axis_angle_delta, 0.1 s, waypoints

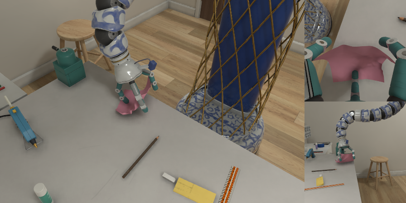R 673 -47 39, -14 37 -92, 98 -10 -19, 109, tips 0 -62 147, 54 31 146, -54 31 147. Camera 1129 370 618, -56 -46 -69, -64 77 1

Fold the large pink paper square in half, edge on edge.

position: -0.1 -0.2 -0.2; rotation: 0.87 0.43 -0.24 2.2; gripper: 11.3; thumb: 0.0 0.0 0.0; index: -0.1 0.0 0.0; middle: -0.6 0.3 -0.1
